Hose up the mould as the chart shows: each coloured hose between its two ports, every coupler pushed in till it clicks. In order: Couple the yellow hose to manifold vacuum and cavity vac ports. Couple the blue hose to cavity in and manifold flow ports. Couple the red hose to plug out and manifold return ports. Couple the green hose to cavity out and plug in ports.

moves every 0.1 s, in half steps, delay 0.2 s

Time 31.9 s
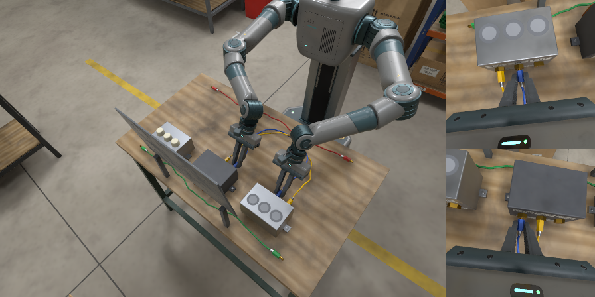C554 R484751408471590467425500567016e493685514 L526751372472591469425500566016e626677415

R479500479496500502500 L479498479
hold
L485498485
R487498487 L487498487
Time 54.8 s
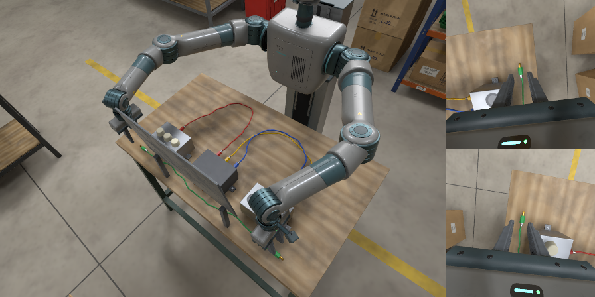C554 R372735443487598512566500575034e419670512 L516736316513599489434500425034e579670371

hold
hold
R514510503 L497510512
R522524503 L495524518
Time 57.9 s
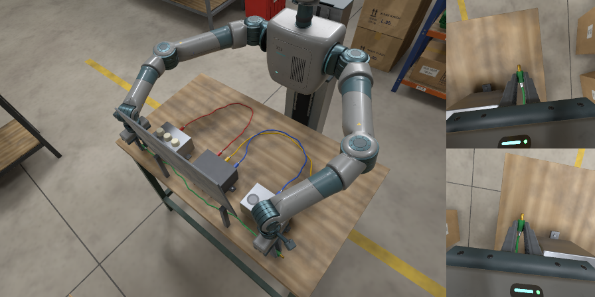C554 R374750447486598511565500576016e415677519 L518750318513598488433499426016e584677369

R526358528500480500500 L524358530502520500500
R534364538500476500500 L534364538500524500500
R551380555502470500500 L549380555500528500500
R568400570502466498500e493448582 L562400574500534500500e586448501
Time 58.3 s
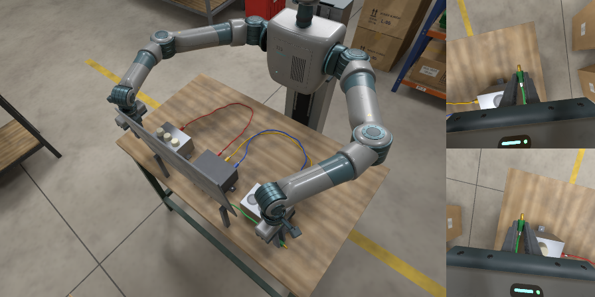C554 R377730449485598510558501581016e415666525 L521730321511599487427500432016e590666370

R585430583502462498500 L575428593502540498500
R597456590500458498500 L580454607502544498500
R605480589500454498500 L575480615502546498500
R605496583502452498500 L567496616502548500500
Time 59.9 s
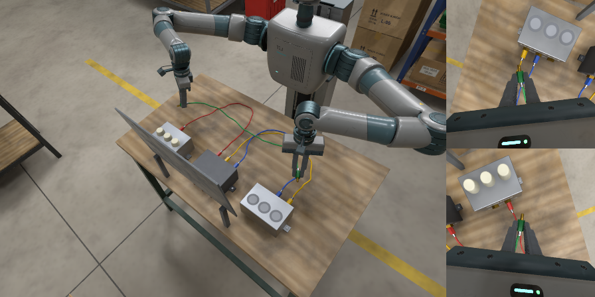C554 R430727478483598493463500593016e411667561 L541727380496598483403500526016e625666370

R527578452500450500500 L438578532500550500500
R517578447500452500500 L435578520500548502500
R507574446498458500500e497534456 L437574508500542502500
R497566448498468500500 L444566499500534502500
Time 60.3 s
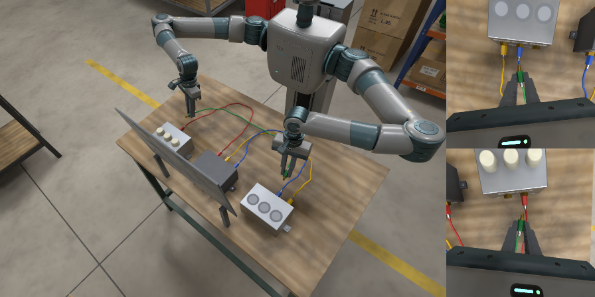C554 R435739471486598490440500580016e410673554 L531739386492599485414501551016e616671368

R493552457498478500500 L456552491500522502500
R490538469 L469538490
R493522484 L483522491
hold
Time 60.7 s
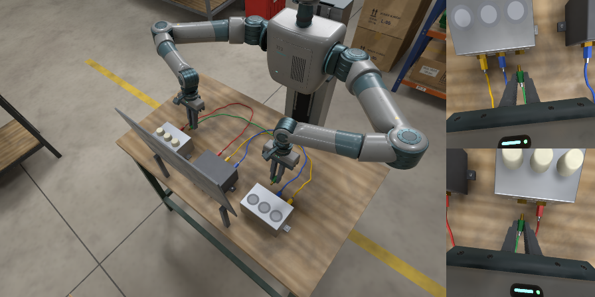C554 R435750463488599487426500567016e410677549 L522750385489599487425500566016e610676367

R500502498 L498502500
hold
hold
hold
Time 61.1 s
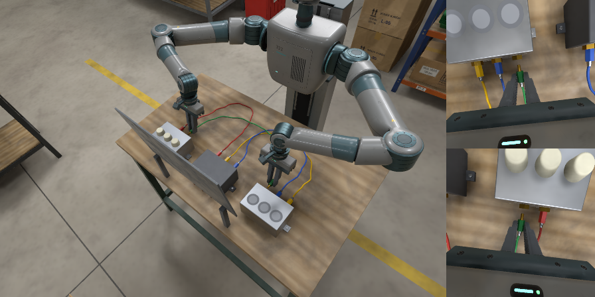C554 R434752462488598487426500567016e410678548 L521752385488598487425500566016e609677367

hold
R502496500
L500496500
R500496500
hold
L502498500
hold
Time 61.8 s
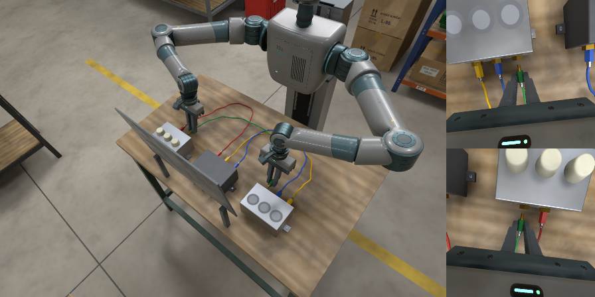C554 R434752461488598487426500567016e410678548 L521752384488598487425500566016e609677367

hold
R500498500 L500500500
R498500498 L498500496500502500500
R494500496500498500500 L496500492
R492500494 L495500490
R491498491 L493500490
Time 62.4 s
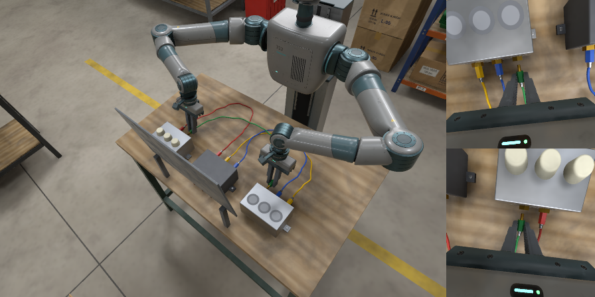C554 R433752461488598487426500567016e410678548 L520752384488599487426500567016e609677367

R493498492 L491498489
R493498490 L491498489
R493498490 L491498489
R491498489 L493498490
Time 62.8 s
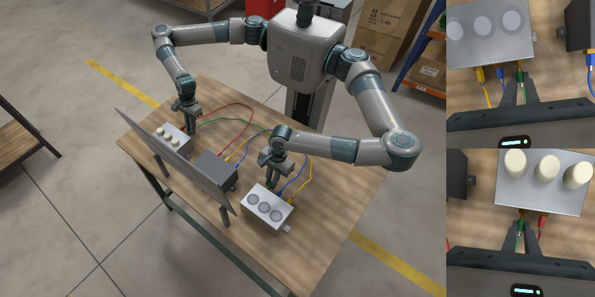C554 R432752459489599487425500566016e410678547 L519752382488599488426500567016e608678367

R491498487 L491498489
R491498485 L489498487
R489498485 L487498485
R487498483 L487498485
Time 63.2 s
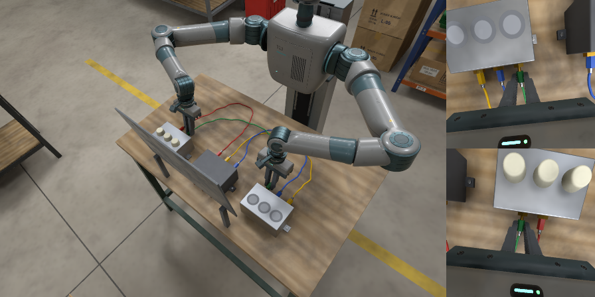C554 R431752458489599488425500567016e410678546 L518752381489599488426500567016e607678367

R489498483 L487498483
R485498481 L483498481
R483498479 L481498479
R481498477 L479500477
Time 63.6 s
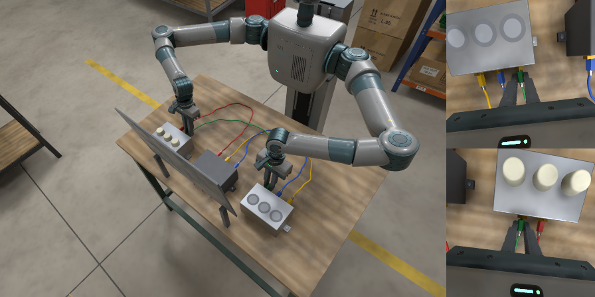C554 R430752458490599489425500567016e410678545 L517752380490599489426500567016e606678367

hold
R489498483
R491498487 L489500487
R495498490 L493500490
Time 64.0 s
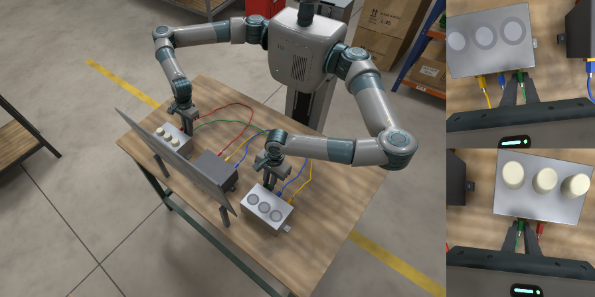C554 R429752457490599489425500566016e410679544 L516752379490599489426500567016e605678367

R498498494 L496500494
R502498498 L498500498
R504498500 L502498500
R506498504 L504498502
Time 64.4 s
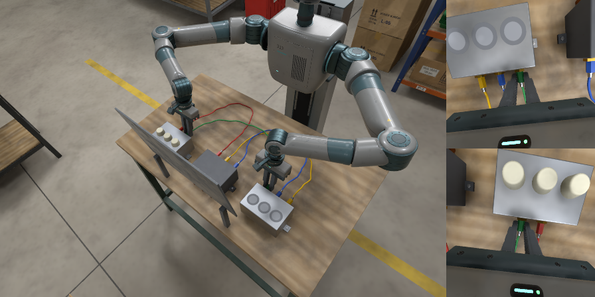C554 R429752457489599488425500567016e410678544 L516752379489599488426500567016e605678367

R508498504 L504498504
hold
hold
hold
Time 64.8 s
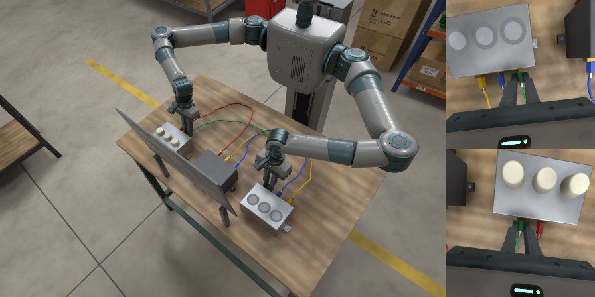C554 R429752457488598487425500567016e410678546 L516752379489599487426500567016e606678367

hold
R504496502500500500500 B500500500
hold
hold
L504498502
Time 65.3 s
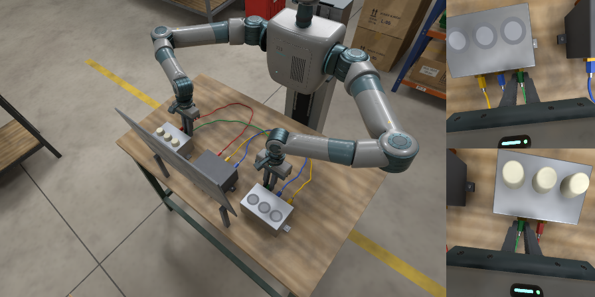C554 R429752457488598487425500567016e410678546 L516752379488598487426500567016e606678367

R502498502
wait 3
R502498502500500500518 L504498504500500500518
R504498502
R506498504
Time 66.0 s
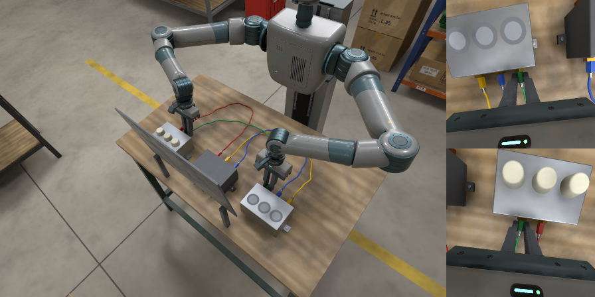C554 R429752457488598487425500567019e410679546 L517752379488598487426500567034e607678367

R506498502
R504498502
hold
hold
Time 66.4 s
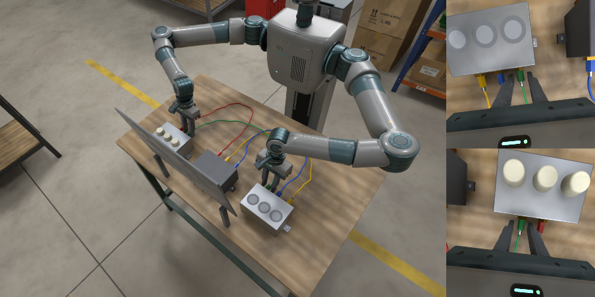C554 R430752457488598487425500567034e410679546 L517752379488598487426500567034e607678367

R507472508 L508474506
R513446515 L513446515
R524414528 L526414528
R536394540 L538394540
R545384551 L545384549
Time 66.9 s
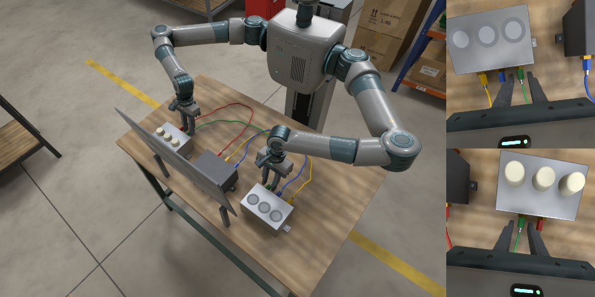C554 R431746459488598487425500567034e410676547 L518746381488598487426500567034e608675367

R551384555e508440531 L551384553e527438510
R547398553e508444529 L549398551e523442511
R541414547 L543416547e519450511
R534438538 L534438538
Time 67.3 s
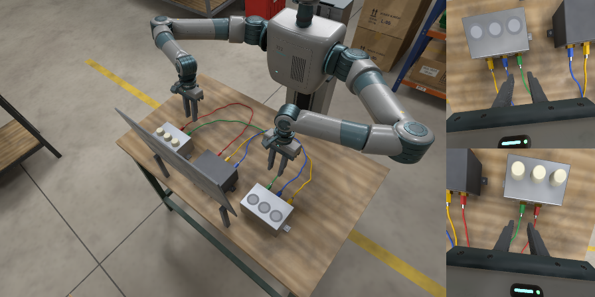C554 R439727467488598486425500567034e411667552 L526727390487598487426499567034e613666369

R524456528 L524456528
R515474517 L515474517
hold
hold
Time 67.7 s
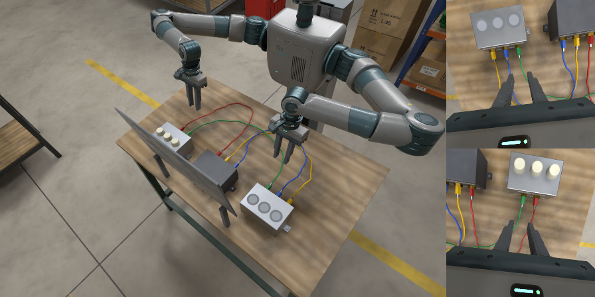C554 R443720472488598487425500567034e412662555 L530720394488598487426500567034e616661370

hold
hold
hold
hold
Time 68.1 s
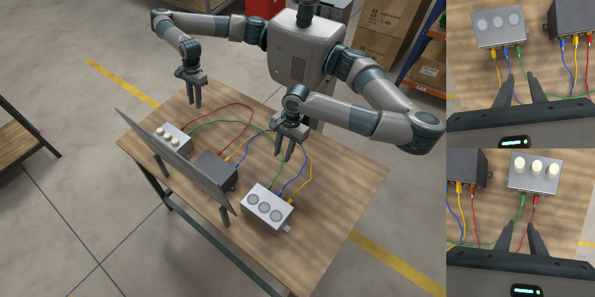C554 R443720472488598487425500567034e412662555 L530720394488598487426500567034e616661370

hold
hold
hold
hold
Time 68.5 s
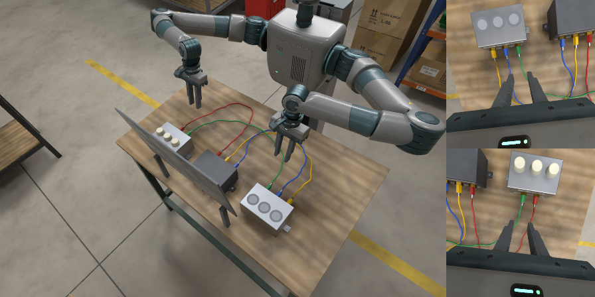C554 R443720472488598487425500567034e412662555 L530720394488598487426500567034e616661370

hold
hold
hold
hold
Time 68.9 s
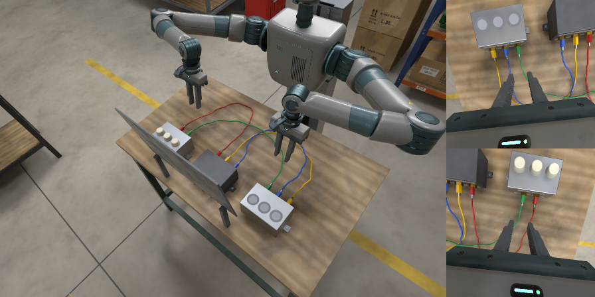C554 R443720472488598487426500567034e412662555 L530720394488598487426500567034e616661370

done
